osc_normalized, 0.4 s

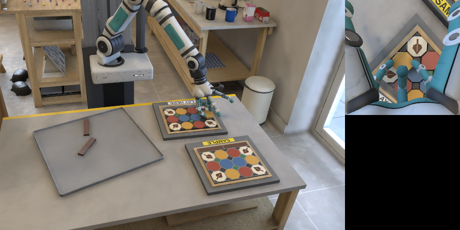R 517 412 61, 30 27 -91, -15 -93 -32, 98, tips 0 -119 127, 111 -36 130, 19 25 149, 12 -17 93, -28 -10 148. Base. Camera 1738 -170 969, -78 25 -58, 27 96 6

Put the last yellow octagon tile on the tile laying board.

[0.002, 0.002, -0.055, 0.000, 0.002, -0.012, -0.05, 0.000, 0.000, 0.000, 0.000, 0.000, 0.000, 0.000, 0.000, 0.000, 0.000, 0.000, 0.000, 0.000, 0.000, 0.000, 0.000, 0.000, 0.000]
